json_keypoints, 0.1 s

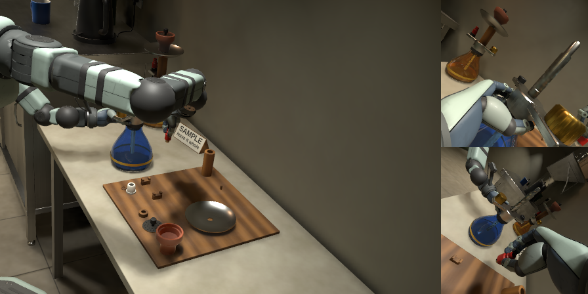R 402 -389 195, 11 11 -99, 70 70 16, 8, tips 13 25 104, 20 44 105, 5 47 105, -8 36 47. L 469 -235 155, -1 -100 0, -100 1 -1, 50, tips 13 -7 104, 18 -70 105, 4 -70 105, -10 -67 102. Base. Camera -751 -937 834, 84 28 -46, 39 -91 15
{"right": {"points": [388.3, -402.6, 313.3, 391.8, -399.1, 192.6, 411.2, -379.8, 196.9], "thumb": [12.6, 24.8, 104.2], "index": [20.0, 43.5, 105.3], "middle": [4.8, 46.6, 105.3], "ring": [-8.1, 35.7, 47.0]}, "left": {"points": [469.8, -115.1, 154.9, 433.6, -234.8, 155.0, 503.7, -235.5, 155.8], "thumb": [13.5, -6.9, 104.4], "index": [18.4, -69.6, 105.5], "middle": [3.9, -69.7, 105.2], "ring": [-9.8, -67.2, 102.1]}, "base": [0.0, 0.0, 0.000]}

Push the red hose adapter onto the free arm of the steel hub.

{"right": {"points": [439.1, -372.7, 345.1, 443.7, -365.3, 225.0, 454.5, -348.8, 228.1], "thumb": [13.6, 36.8, 101.2], "index": [18.4, 38.7, 103.4], "middle": [4.8, 39.6, 102.3], "ring": [-8.1, 35.0, 47.6]}, "left": {"points": [469.6, -114.7, 150.8, 440.8, -234.4, 150.0, 495.9, -235.0, 150.1], "thumb": [13.8, -43.6, 95.4], "index": [16.5, -49.0, 101.4], "middle": [4.2, -58.3, 102.9], "ring": [-9.5, -60.9, 101.5]}, "base": [0.1, 0.2, 0.000]}
